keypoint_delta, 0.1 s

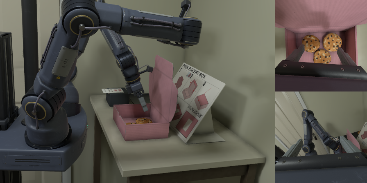R 65 104 1116, -40 7 91, 88 32 36, 110. L 56 473 1354, 41 91 7, 15 1 -99, 97. Base. Camera 587, 2 29 96, 100 -6 0

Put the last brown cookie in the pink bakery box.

R501500500 L485499552509500507497498505 B500500500
